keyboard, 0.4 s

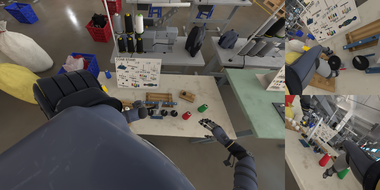R 418 722 145, -34 80 49, -42 -60 68, 96, tips 15 -12 123, 21 106 124, 4 106 125, -13 107 122, -28 104 102. L -19 764 312, 0 100 0, 28 0 -96, 54, tips 15 -12 124, 24 -80 125, 6 -80 125, -10 -42 56, -22 -42 51. Base. Head 44 60. Camera 889, 0 87 50, 100 0 0

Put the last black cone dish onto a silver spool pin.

L> f41 x15
